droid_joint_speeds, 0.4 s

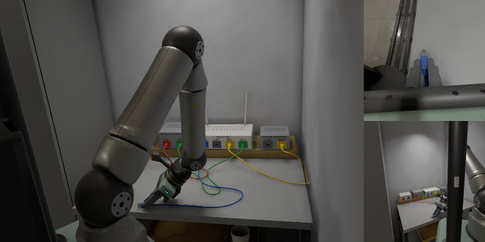R joints -12 44 13 128 52 44 -163, 267 268 17, -54 50 -68, 68 73 0, 11. Torso joints 515. Base. Camera -162 -590 621, 54 77 -34, 80 -60 -10

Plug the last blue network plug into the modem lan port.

[-0.04, -0.09, -0.03, -0.05, 0.04, 0.19, 0.23, 1.00, 0.001, 0.000, 0.000, 0.000]
